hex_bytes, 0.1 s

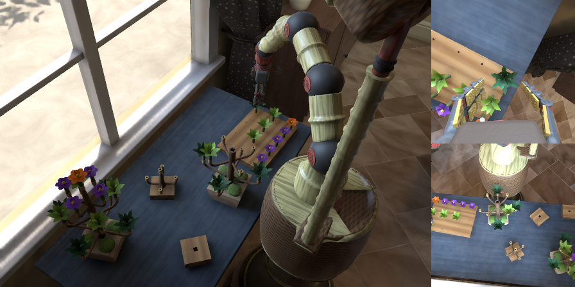R 243 1256 1422, 0 100 0, 10 0 99, 90. Base. Camera 1390, 2 75 66, 100 -3 0

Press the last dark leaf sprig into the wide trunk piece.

7F780489480080080050A800800800
